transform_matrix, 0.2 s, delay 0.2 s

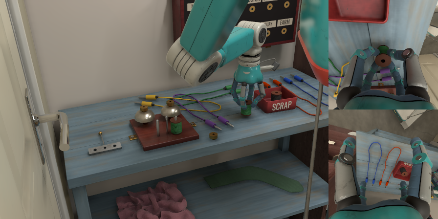R 483 14 981, 0 0 -100, 0 100 0, 126, tips 0 -73 123, 72 0 123, 0 72 123, -72 0 123. L 409 288 849, -1 0 -100, -29 -96 0, 26, tips 0 19 122, 19 0 123, 0 -20 123, -20 0 123. Base. Camera -566 302 1324, 86 22 -45, 22 -97 -5
right matrix: -1.000 0.001 -0.001 0.483 0.001 1.000 0.000 0.014 0.001 0.000 -1.000 0.981; gripper: 0.126; thumb: 0.000 -0.073 0.123; index: 0.072 0.000 0.123; middle: 0.000 0.072 0.123; ring: -0.072 0.000 0.123
left matrix: 0.956 -0.292 -0.005 0.409 -0.292 -0.956 -0.001 0.288 -0.005 0.002 -1.000 0.849; gripper: 0.026; thumb: 0.000 0.019 0.122; index: 0.019 0.000 0.123; middle: 0.000 -0.020 0.123; ring: -0.020 0.000 0.123
base: 0.000 0.000 0.000

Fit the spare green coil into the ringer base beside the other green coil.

right matrix: -1.000 0.001 0.000 0.483 0.001 1.000 0.000 0.014 0.000 0.000 -1.000 0.981
left matrix: 0.960 -0.280 -0.005 0.390 -0.280 -0.960 -0.001 0.314 -0.005 0.002 -1.000 0.922; gripper: 0.011; thumb: 0.000 0.002 0.112; index: -0.010 0.000 0.105; middle: 0.000 0.008 0.105; ring: 0.010 0.000 0.105
